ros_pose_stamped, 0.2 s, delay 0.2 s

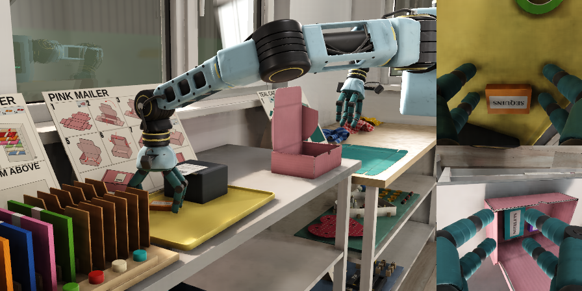R 346 -220 146, 4 41 -91, -4 91 41, 31, tips 19 -23 131, 19 24 132, -19 23 131, -19 -23 131. L 532 466 23, 0 0 -100, 90 43 0, 69, tips 18 43 131, 19 -43 131, -19 -43 131, -19 43 131. Base. Camera -130 1206 344, 55 -81 -19, -83 -56 0
right_pose: {position: {x: 0.3456, y: -0.2205, z: 0.1455}, orientation: {x: -0.016, y: 0.977, z: 0.212, w: 0.022}}
right_gripper: {position: 0.0308}
right_thumb: {thumb_x: 0.0189, thumb_y: -0.0233, thumb_z: 0.1309}
right_index: {index_x: 0.0186, index_y: 0.0236, index_z: 0.1315}
right_middle: {middle_x: -0.0186, middle_y: 0.0229, middle_z: 0.1311}
right_ring: {ring_x: -0.0186, ring_y: -0.0233, ring_z: 0.1305}
left_pose: {position: {x: 0.5315, y: 0.4664, z: 0.0235}, orientation: {x: 0.535, y: 0.845, z: -0.002, w: 0.000}}
left_gripper: {position: 0.0693}
left_thumb: {thumb_x: 0.0184, thumb_y: 0.0429, thumb_z: 0.1310}
left_index: {index_x: 0.0186, index_y: -0.0426, index_z: 0.1313}
left_middle: {middle_x: -0.0186, middle_y: -0.0427, middle_z: 0.1312}
left_ring: {ring_x: -0.0186, ring_y: 0.0426, ring_z: 0.1311}
base: {forward: 0.0000, left: 0.0000, turn_left: 0.000}

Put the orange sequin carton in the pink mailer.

right_pose: {position: {x: 0.3454, y: -0.2205, z: 0.1456}, orientation: {x: -0.016, y: 0.977, z: 0.212, w: 0.022}}
right_gripper: {position: 0.0307}
right_thumb: {thumb_x: 0.0190, thumb_y: -0.0241, thumb_z: 0.1309}
right_index: {index_x: 0.0186, index_y: 0.0235, index_z: 0.1315}
right_ring: {ring_x: -0.0186, ring_y: -0.0232, ring_z: 0.1305}
left_pose: {position: {x: 0.5310, y: 0.4651, z: 0.0192}, orientation: {x: 0.535, y: 0.845, z: -0.001, w: 0.001}}
left_gripper: {position: 0.0695}
left_thumb: {thumb_x: 0.0184, thumb_y: 0.0432, thumb_z: 0.1309}
left_index: {index_x: 0.0186, index_y: -0.0430, index_z: 0.1312}
left_ring: {ring_x: -0.0186, ring_y: 0.0428, ring_z: 0.1311}
